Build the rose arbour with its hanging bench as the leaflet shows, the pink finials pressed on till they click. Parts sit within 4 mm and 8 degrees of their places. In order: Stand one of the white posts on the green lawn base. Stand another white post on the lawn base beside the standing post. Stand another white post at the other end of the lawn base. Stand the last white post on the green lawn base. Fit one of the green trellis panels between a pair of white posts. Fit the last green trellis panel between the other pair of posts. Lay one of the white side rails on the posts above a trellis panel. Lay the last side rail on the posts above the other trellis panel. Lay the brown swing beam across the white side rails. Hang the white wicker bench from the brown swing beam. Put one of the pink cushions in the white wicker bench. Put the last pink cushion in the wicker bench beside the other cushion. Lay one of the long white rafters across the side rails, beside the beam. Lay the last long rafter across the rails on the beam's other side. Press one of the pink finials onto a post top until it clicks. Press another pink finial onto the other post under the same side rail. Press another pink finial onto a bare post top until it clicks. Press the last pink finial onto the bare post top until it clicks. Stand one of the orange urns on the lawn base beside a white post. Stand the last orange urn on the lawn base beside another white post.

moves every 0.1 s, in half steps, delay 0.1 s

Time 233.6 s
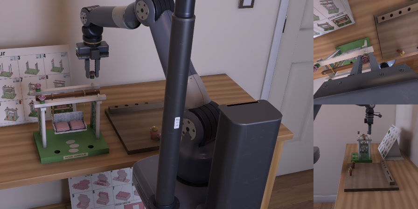C529 R457700643501600499594499535023e509608584

R504526499
R503518497
R503510497
R502506500
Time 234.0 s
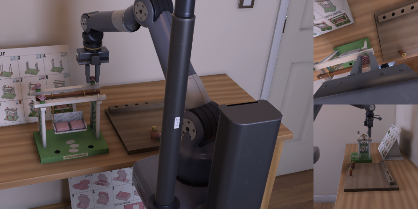C529 R457704643501600499594499535023e508609585

R502506500
R502506500
R502504500
hold
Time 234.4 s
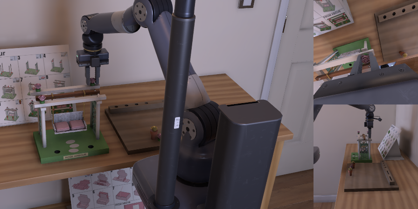C529 R457706643501600499594499535023e508610585

hold
R503508497
R503518497
R504524499
R504530499
R503530497
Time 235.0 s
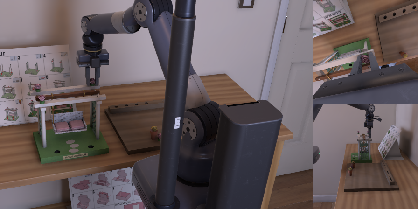C529 R457706643500600500594500535023e508610585

R503530497
R503530497
R503528497
R505518497
R505508497
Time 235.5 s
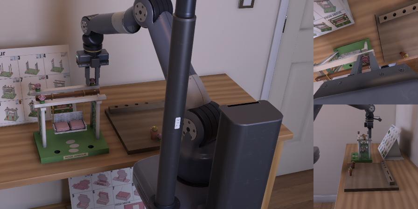C529 R457706643500600500594500535023e508610585

R503496497
R503486497
R503484497
hold
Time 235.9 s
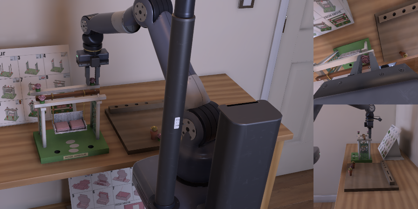C529 R457705643501600499594500535023e508609585

hold
hold
hold
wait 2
R503504497
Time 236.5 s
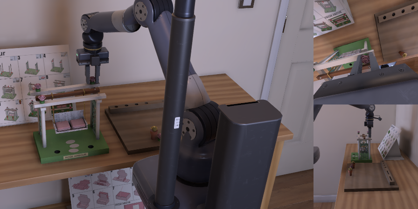C529 R457704643501600499594500535023e508609585

R503510497
hold
R504502499498500498515
hold
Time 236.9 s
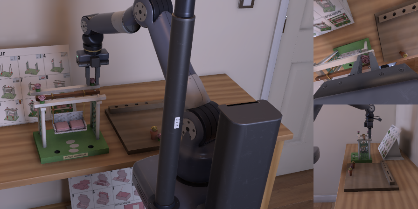C529 R457706643501600499594499535026e508610585

R502498500500500500500
R502498498
hold
hold
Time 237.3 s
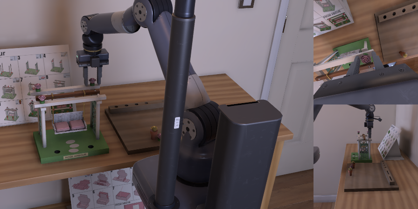C529 R457706643501600499594499535038e508610585

hold
R502478500500498500500
R506460499500496500500
R520456496500484500500
R537466490500472500503
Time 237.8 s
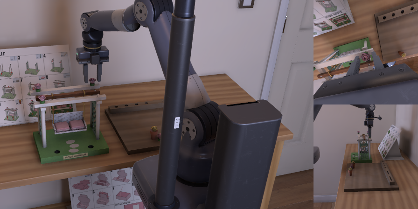C529 R457702643501600499593499537038e509608584

R556486485500466500500
R570510482500464500500
R582532482500462500500
R590544480500462500500
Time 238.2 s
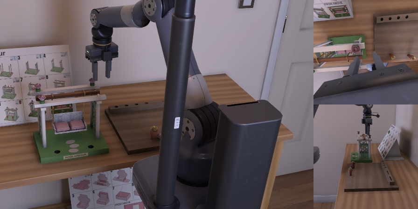C529 R468699640501600499582500557041e515603580

R594550479500462500500
R591550478500464500500
R591552478500464500500
R594554479500464500500
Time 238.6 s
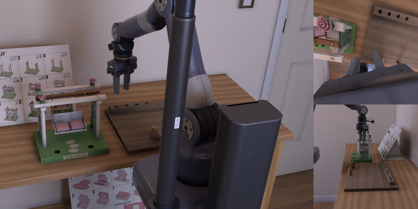C529 R487710635501600499562500578041e523599578

R592556480500464500500
R592556480500464500500
R592560480500464498500
R586564481500466498500
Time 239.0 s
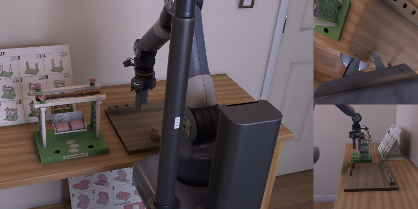C529 R510723630500600499536501593041e531598582

R570568482500472500500
R559570487500478500500
R537558492500486498500
R516540497502492498500
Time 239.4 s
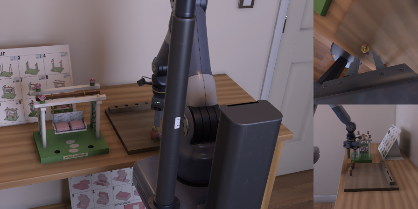C529 R524738627500600498517502598041e534604591

R504520499
R502504498500500500500
hold
R502498500
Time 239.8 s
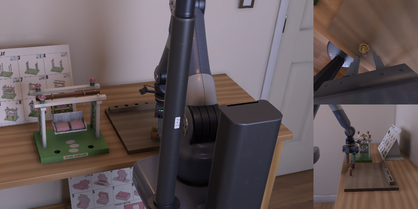C529 R525742626501600499515501599041e533605593

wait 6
R500500500
hold
hold
R500498498
hold
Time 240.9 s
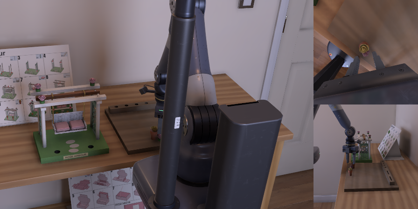C529 R525742626501600499515501599041e533605593

R500502500
R502512500
R500526500
R500536500500500502500
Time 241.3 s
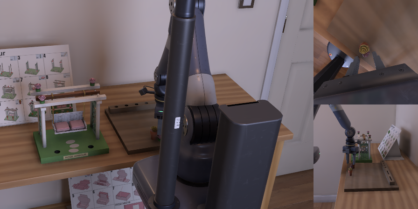C529 R524745627501600499515501599041e533607596

R500540500
R502532500
R502524498
R502512498
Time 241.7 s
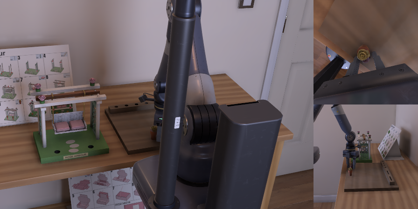C529 R524752627500600499515501599041e532611600

hold
hold
R500498500500500500460
hold
hold
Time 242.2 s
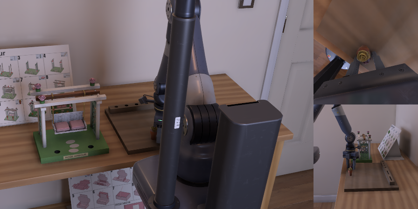C529 R524753627500600499515501599031e531613601

R502500498
hold
hold
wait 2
R506496499
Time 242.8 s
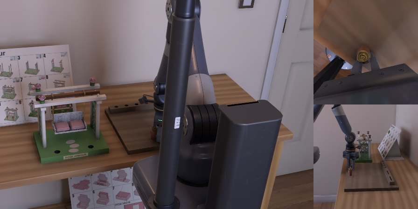C529 R524753626500600499515501599023e531613601

R510488498500502500500
R506468499500508500500
R500444498500516500500
R489418496500524500500
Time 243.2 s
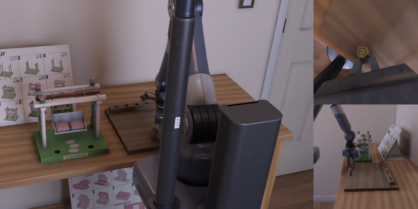C529 R525748626500600499519501598023e533610599

R478404495500532500500
R466402495500536500500
R456410493500538500500
R443420494500538500500
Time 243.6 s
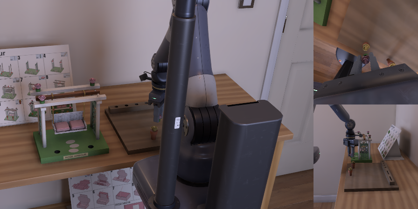C529 R518725626501600499546500589023e534597580

R435426494498536500500
R427434494498536502500
R418440492500538502500
R410448491500538500500
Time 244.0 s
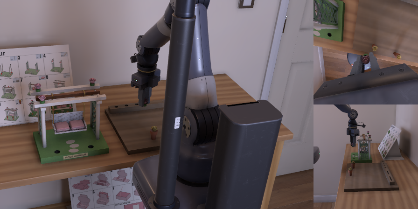C529 R504712625500600499566500575023e532593572

R406454492498536500500
R402460491498536502500
R400464492500536502500
R404472493500532502500
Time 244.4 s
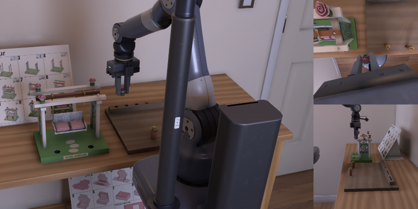C529 R481702623501600499586500552023e524594569

R412478493500528502500
R433484494498522500500
R456490495498514500500
R479494498500506502500
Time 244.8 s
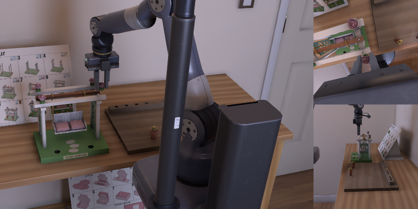C529 R465699622501600499593500537023e517597570

R498498498
hold
R504498499500500500500
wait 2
R502500500
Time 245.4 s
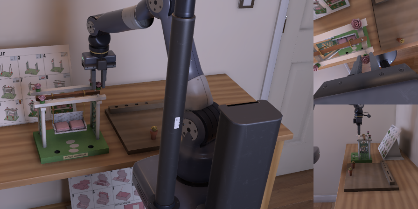C529 R465698622500600499593500536023e517597570

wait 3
R504514499
R504526499
R504526499
R504518499
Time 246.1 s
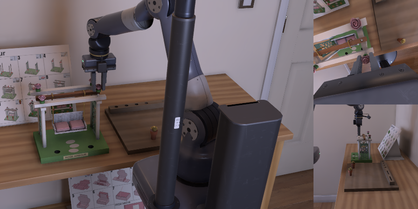C529 R465701622500600499593500536023e516598571

R502512500
R502506500
R502506500
R502508500
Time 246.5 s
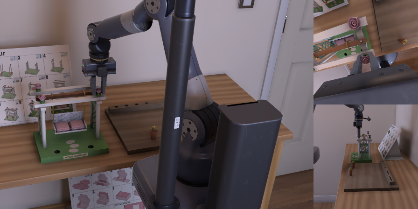C529 R465705622500600499593500536023e515599572

R502506500
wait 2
R502510500
R502518500
R504526499
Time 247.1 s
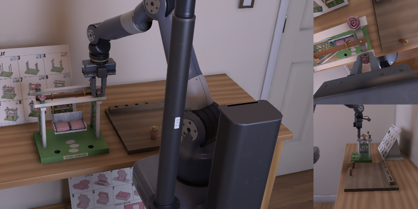C529 R465706622500600499593500536023e515599572

R504532499
R503532497
hold
hold
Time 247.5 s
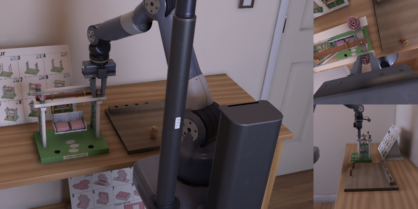C529 R465707622499600500593500536023e515599573

R503524497
R503514497
R505504497
R505492497
R503482497
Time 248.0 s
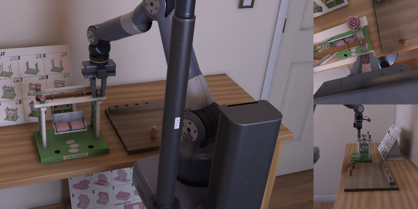C529 R465706622500600499593500536023e515599572

R502482500
hold
hold
R503496497
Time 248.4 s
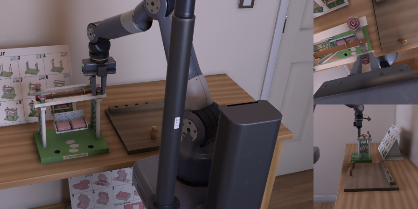C529 R465704622500600499593500536023e515598572

hold
hold
hold
hold
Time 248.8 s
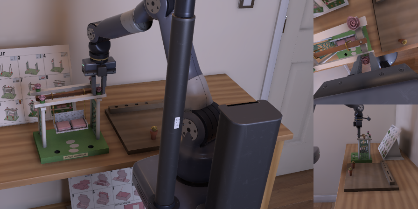C529 R465704622500600500593500536023e516598572

R502506500
R502514500
R502512500
R504502499500500500515
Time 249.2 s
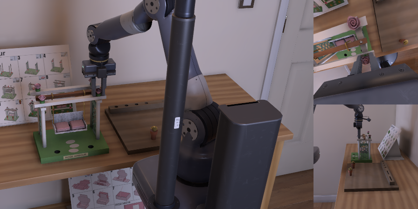C529 R465706622500600499593500536023e515599572

hold
hold
hold
hold
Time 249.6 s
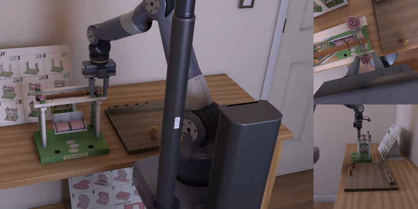C529 R465706622500600499593500536038e515599572

hold
R502484498
R502468498
R506462499500492502500
R511468502501484504500
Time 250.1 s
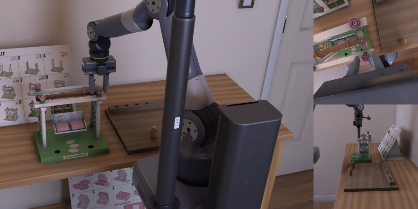C529 R465701622500600499592500538038e517597571

R523474503503474505500
R536482504503466505509
R546490506503464505500
R553502507503464505500
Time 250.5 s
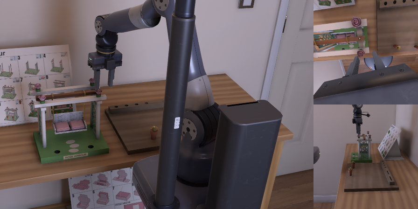C529 R472697623496600501581503558047e523594568

R559512507504462507500
R561518507506464507500
R565522508505464505500
R567526508503464505500
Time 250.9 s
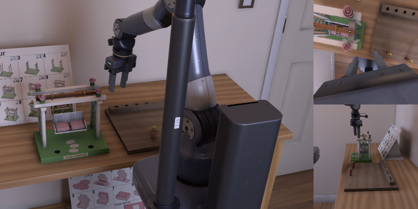C529 R483700624491600502565505576047e528592566

R570530509503462505500
R570530509505462505500
R567532508505464505500
R571534507504462507500
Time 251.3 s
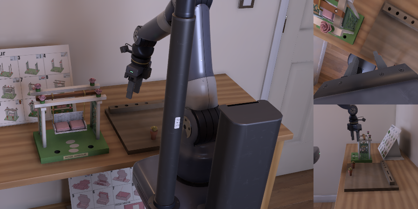C529 R498707626486599501541505591047e534592568

R569538507503462505500
R567542508505462505500
R565550508505462505500
R561558507503464505500
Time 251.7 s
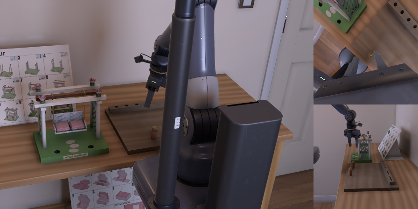C529 R512715628480598499514503599047e538593573

R551570507503468505500
R538574504503472503500
R519560502502482502500
R504544499
